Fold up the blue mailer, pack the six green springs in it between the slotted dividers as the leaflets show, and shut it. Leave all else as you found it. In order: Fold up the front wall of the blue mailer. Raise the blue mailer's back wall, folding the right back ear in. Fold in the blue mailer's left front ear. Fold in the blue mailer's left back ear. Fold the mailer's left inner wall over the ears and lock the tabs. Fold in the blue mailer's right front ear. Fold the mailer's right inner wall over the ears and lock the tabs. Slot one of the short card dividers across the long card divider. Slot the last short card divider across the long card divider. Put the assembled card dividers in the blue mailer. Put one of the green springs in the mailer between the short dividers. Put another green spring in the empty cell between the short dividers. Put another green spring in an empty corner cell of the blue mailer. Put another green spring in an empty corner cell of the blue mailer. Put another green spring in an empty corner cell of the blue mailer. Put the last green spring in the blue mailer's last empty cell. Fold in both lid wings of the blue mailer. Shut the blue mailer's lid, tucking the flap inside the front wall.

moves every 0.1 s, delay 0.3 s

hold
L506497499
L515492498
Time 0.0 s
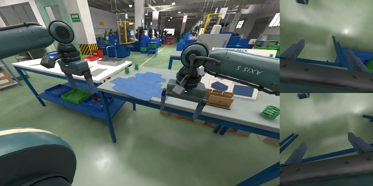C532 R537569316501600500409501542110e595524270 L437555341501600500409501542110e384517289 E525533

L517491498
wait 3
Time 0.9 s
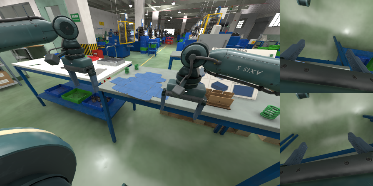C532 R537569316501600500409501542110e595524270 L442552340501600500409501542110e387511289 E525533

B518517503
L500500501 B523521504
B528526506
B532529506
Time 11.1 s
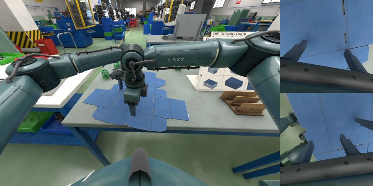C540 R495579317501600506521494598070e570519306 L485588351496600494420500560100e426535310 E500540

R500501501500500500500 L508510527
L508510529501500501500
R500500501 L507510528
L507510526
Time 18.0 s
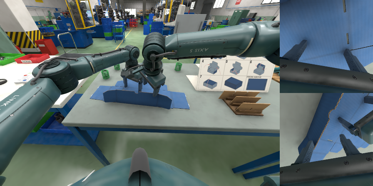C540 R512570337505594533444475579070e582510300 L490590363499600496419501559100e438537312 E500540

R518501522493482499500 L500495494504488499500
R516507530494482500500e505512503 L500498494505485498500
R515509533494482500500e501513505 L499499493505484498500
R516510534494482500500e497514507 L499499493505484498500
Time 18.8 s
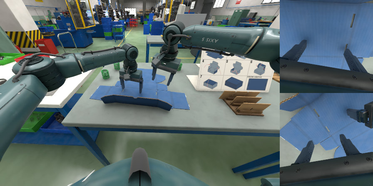C540 R527569352496599513411491544070e590517299 L489587358500600504405499531100e430534310 E500540

R514518524496487499500 L499514499
R512525516498491499500 L500515500500499500500
R509528508499495499500 L500513500
R505524503
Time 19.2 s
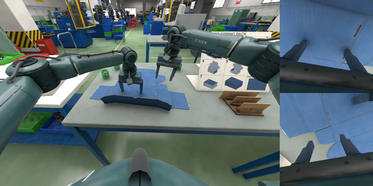C540 R534573365493600503403493522070e585523303 L489590356502600509401501516100e426535310 E500540

R502514501
hold
hold
hold
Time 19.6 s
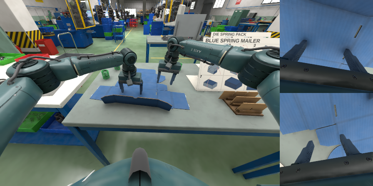C540 R537583368494600501401494515070e583529306 L489590357503600509401501516100e425536310 E500540

hold
hold
R501502502
hold
R500502502
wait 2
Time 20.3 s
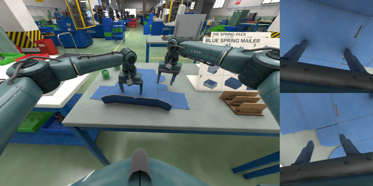C540 R538584368494600501401494516070e583529306 L489590357503600509401501516100e425536310 E500540

R499512501 L501515499
R499521501 L501517499
R499522502
R498517502
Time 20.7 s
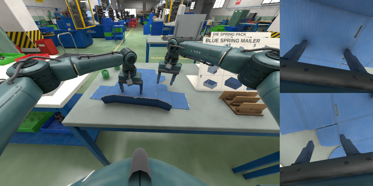C540 R537584369494600501401494516070e583529306 L489590357503600509401501516100e425536310 E500540

R495511502
R493505502
R490505503
R488504503
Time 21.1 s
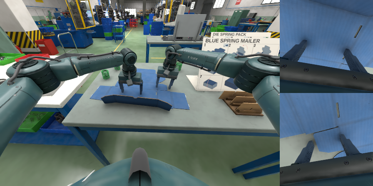C540 R537591369494600501401494516070e583533306 L489590357503600510401501516100e425536310 E500540

R490503502
R493500502500499504500
R493493502501499510500
R492485502502500516500
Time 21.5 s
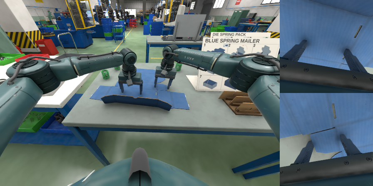C540 R534591369496600501401496516072e580533307 L489590357503600510401501516100e425536310 E500540

R491479502503500518500
R489478502503499517507
R487481502502499513500
R487485502501500510500
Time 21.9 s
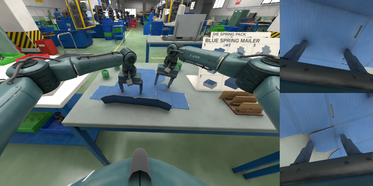C540 R534587370483599502403483516073e584533306 L489590357503600509401501515100e425536310 E500540

R501491501501500506500e508496497
R514497499500500503510
R519508499500500501500
R516520499500500500492
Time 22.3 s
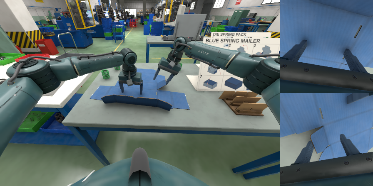C540 R530580370467594505407467515070e589533304 L489590357503600509401501516100e425536310 E500540

R508523500
R500520502
R492512503499500501500
R488502503
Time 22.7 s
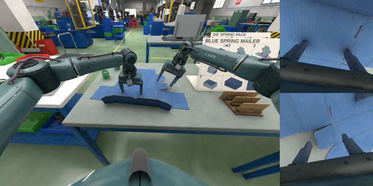C540 R537584369466594506407466515076e594534301 L489590357503600509401501516100e425536310 E500540

R486495503499500495500
R487490504498500488500
R485489504497500484500
R486490504496499483500
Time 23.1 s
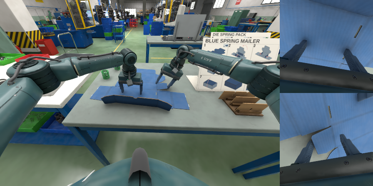C540 R534587369466594505407466515070e593537302 L489590357503600509401501515100e425536310 E500540

R490493506493499484500
R495495507490499486500
R498498505492500492500
hold
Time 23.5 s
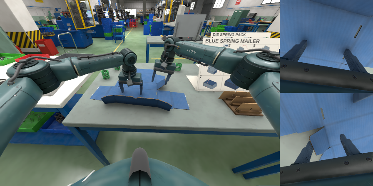C540 R529582370489599500402489515071e579530307 L489590357503600509401501515100e425536310 E500540

hold
hold
hold
hold
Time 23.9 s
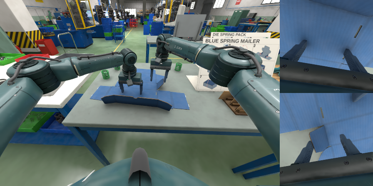C540 R528581372498600491401500516070e564529310 L489590357503600509401501515100e425536310 E500540

hold
R500502502
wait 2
R499502501500500500460 L500516499
R499502501500500500460 L499514499
R500502502499500500460
R500502502499500500460
R499502501500500500460 L499514499
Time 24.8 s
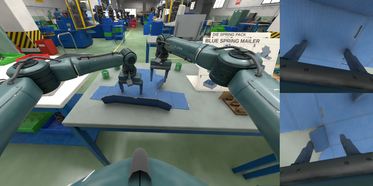C540 R528581372499600492401500516066e564529310 L489590357503600509401501515100e425536310 E500540

R500502501500500500460
R500502501500500500466
hold
hold
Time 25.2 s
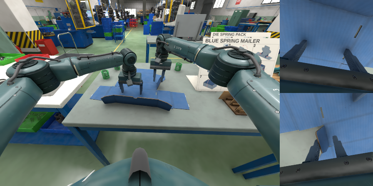C540 R528581372499600491401500516030e563530310 L489590357503600510401501515100e425536310 E500540

hold
hold
R499498496502500500500
R498495490505500499500
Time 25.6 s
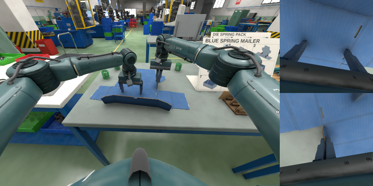C540 R528581372499600491401500516002e563530310 L489590357503600510401501515100e425536310 E500540

R497494485506500499500
R496494483505500499500
R496496482504499500500
R495498481504499500500
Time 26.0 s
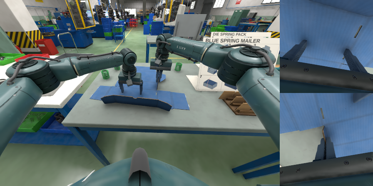C540 R527580369500600498401500516002e569528309 L489590356503600509401501516100e425536310 E500540

R494500481504499500500
R494503481504499499500
R494506481504499499500e512494494
R495509482504498500500e512495494
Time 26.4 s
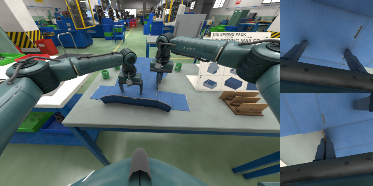C540 R527579363501600509401500517003e579524306 L489590356503600509402501517100e425536310 E500540

R495512483503498500500
R495515484503499499500
R495518486504499499500 L498514501
R496520488504498500500
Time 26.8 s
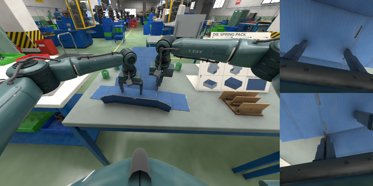C540 R526579357503598518401500516003e585521303 L489590356503600509402501517100e425536310 E500540

R497521492502498500500
R497521495501499500500
R498518499
hold
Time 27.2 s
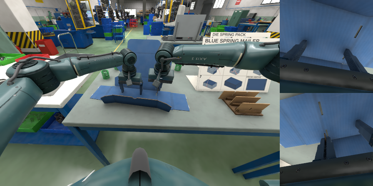C540 R525583351505596527401500516003e588521302 L489590356503600509402501517100e425536310 E500540

hold
hold
R500514502496501501505
R500517500495502501500
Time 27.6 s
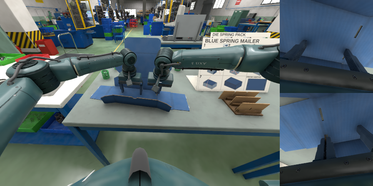C540 R524585350505596528401500516003e589522302 L489590357503599510401501517100e425536310 E500540

R499518500
R499518501497501501500
R500522501497500501500
R500518503
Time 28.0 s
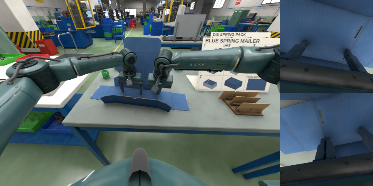C540 R524587349505596526402500518003e588523302 L489590356503600509401501517100e425536310 E500540

R500513503
R500513503
hold
hold
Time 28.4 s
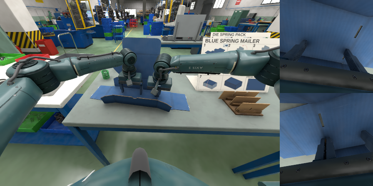C540 R524591349505597525402500518003e588524303 L489590357503599510401501517100e425536310 E500540

R500513503499500501490 L494502499501499501460
L490488497503500501460
L482468492506501500460e474480490
L477453486507501499460e466474485
L469455477505501499460e460477480
L465466470503500500460e459483477
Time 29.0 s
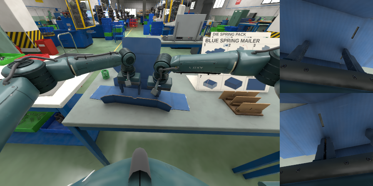C540 R524591349505597525402500518003e588524302 L487588355502599512401500517085e422535309 E500540

L465482461502499502460
L467496455502499504460
L472511456501499504460
L477523464500499504500
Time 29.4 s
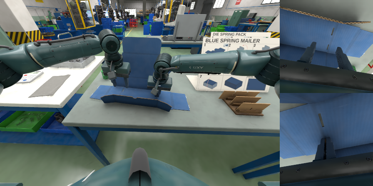C540 R524591349505597525402500518002e588524302 L475570346504598521402500518049e406525302 E500540

L484536482
L491543500499501500500
L492537515499501497500e491517495
L490525526499502494500e491512493
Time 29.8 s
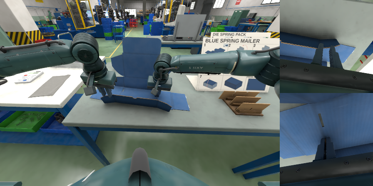C540 R524591349505597525402500518002e588524303 L462573328498597524401494516013e392527292 E500540

L492513533497502491500
L497506535495503489500
L511503532492502489500
L525501527488502491500
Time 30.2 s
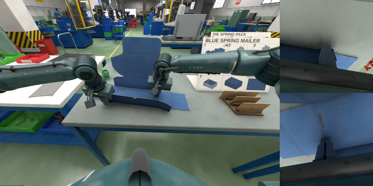C540 R524590349505597525402500518002e588524302 L458586332503597523402498518000e388533290 E500540

L534501521485501496500
L537500514485500500500
L534500501487500505500
L530500488488500509500e539492520
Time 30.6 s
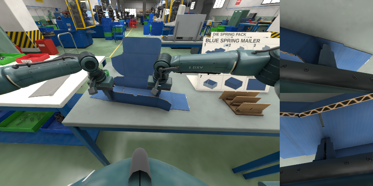C540 R524590349505597525402500519002e588524303 L462588345518598511403515520000e393537294 E500540

L523501480492500512500e530489513
L514501479496501511500
L506501486498501507500
L501500498499500501500
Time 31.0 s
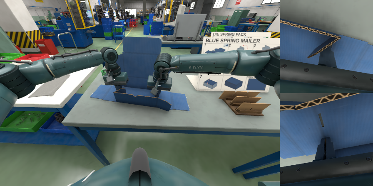C540 R524591349505597525402500519002e588524302 L477587345512599490402513517000e411536305 E500540

L492499515502499493500
L482497527506499487500
L469494521510498486500
L463491510512496487500
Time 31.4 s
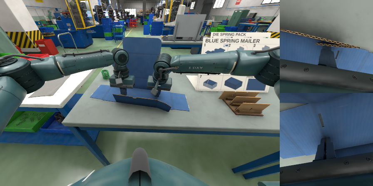C540 R524591349505597525402500519002e588524303 L480587339501599487402504518000e416534307 E500540

L465491510504489484500
L474494517493481479500
L479495522486476475500e483514487
L480494524484475474500e488513490
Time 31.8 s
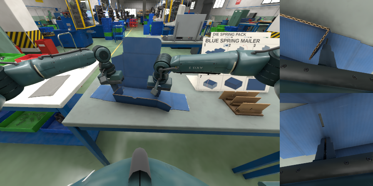C540 R524591349505597525402500518002e588524303 L469584347521598500403520516000e400536300 E500540

L480493526484475473500
L481493528484475474500
L483493532485477476500
L488495536488481480500
